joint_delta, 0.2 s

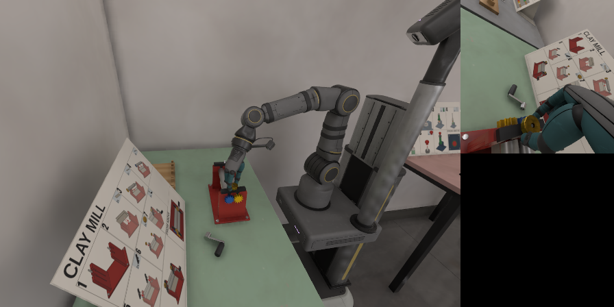R joints -10 -7 -6 113 31 49 -56, 436 102 132, 0 1 -100, 72 70 0, 12, tips 12 22 104, 13 55 105, 6 37 53. Torso joints 386. Base. Camera 567 614 536, -19 -85 -48, -98 19 5

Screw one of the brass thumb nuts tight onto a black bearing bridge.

R451488461510473481546488t509534484i507466481m500500500 B500500500
